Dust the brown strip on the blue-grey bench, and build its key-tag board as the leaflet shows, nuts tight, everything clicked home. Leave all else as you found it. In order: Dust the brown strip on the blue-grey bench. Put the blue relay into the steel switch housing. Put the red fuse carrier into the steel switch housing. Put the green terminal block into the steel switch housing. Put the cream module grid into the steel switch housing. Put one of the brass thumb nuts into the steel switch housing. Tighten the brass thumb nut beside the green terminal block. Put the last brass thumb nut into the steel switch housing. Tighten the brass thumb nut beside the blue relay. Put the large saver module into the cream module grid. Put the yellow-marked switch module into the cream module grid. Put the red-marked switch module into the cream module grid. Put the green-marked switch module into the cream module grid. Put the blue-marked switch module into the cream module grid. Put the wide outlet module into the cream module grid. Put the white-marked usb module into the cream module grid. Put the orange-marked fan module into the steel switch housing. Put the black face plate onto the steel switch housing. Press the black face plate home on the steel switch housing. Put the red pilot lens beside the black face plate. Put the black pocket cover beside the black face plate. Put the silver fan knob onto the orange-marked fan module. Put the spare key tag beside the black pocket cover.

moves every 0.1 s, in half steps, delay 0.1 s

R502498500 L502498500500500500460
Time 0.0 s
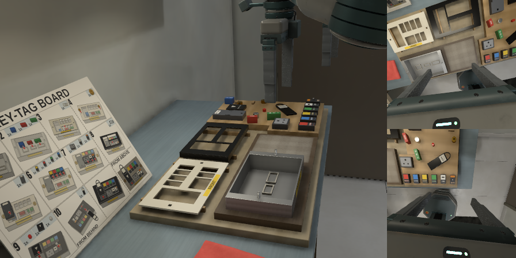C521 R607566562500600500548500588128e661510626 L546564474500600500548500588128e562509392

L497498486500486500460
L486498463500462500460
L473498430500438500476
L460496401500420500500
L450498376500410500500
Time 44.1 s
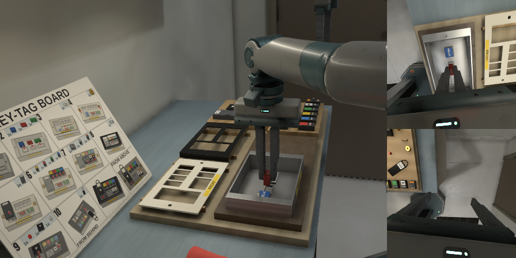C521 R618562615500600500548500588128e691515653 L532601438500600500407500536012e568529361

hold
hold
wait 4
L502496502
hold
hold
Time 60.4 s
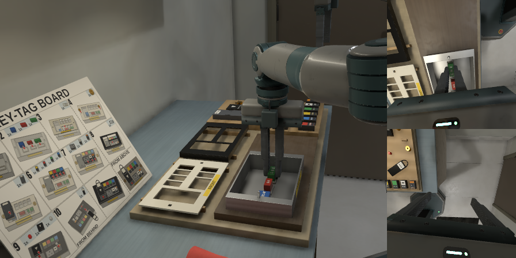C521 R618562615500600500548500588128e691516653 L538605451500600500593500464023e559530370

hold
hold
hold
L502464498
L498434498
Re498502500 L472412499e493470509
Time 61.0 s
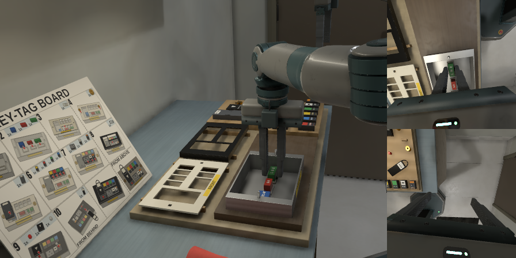C521 R618562615500600500548500588128e691516653 L538605451500600500593500464022e560530369

L442416500
L403436500
L375458500500500500540
L359476500500500500540
L353488499498500500540
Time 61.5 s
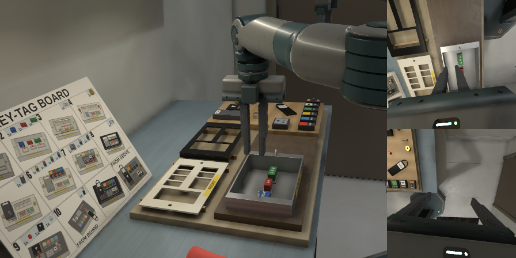C521 R618562615500600500548500588128e691516653 L525590451501600501593500464034e557525372

L351496499498500502529
L353502501e451494573
L363508500
L377512500
L405520499
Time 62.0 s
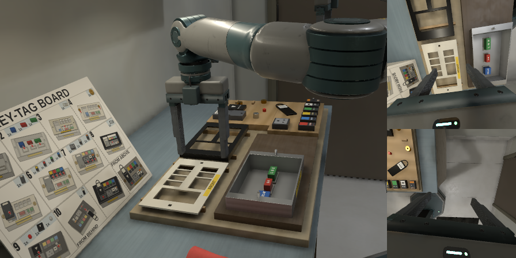C521 R618562615500600500548500588128e691516653 L495589452502600501593499464092e548524385

L432524499
L462520498
hold
hold
hold
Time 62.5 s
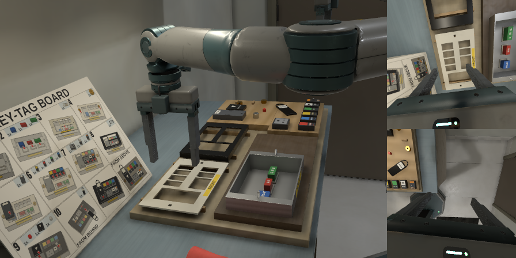C521 R618562615500600500548500588128e691516653 L481593451501600500593499464092e544526393

L502500500
hold
hold
L502536502
L502570502
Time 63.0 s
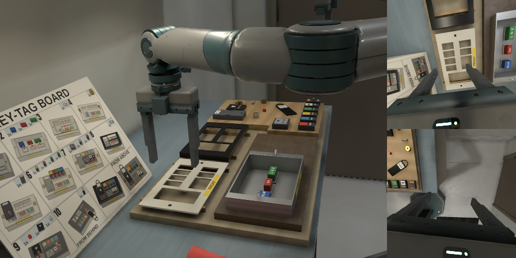C521 R618562615500600500548500588128e691516653 L481593451500600500593500464092e544526393

L502584502
L500570502
L502540500
hold
hold
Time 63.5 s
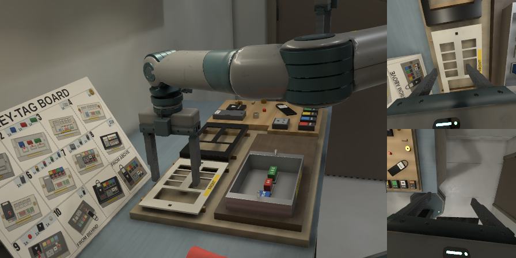C521 R618562615500600500548500588128e691516653 L481606452500600500593500464092e543531394

L502498500
hold
hold
hold
L502498500500500500472
hold
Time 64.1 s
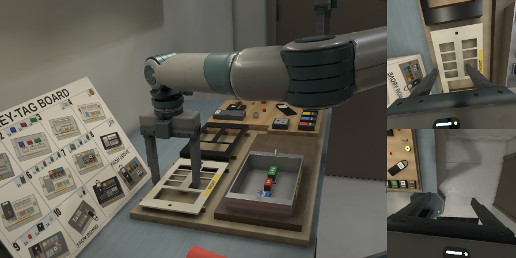C521 R618562615500600500548500588128e691516653 L481607452500600500593500464092e543531394

hold
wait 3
L502474500
L506448499
L522422496
L547414489
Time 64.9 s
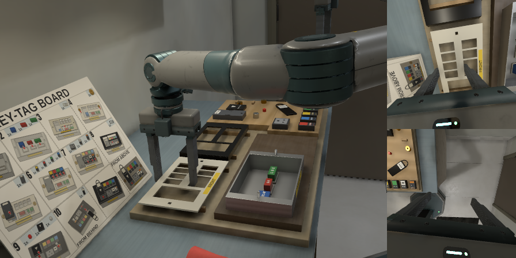C521 R618562615500600500548500588128e691516653 L481605452500600500593500464077e543530393

L586426479
L618444470e547478423
L641468466e558486412
L651484463
L647496465
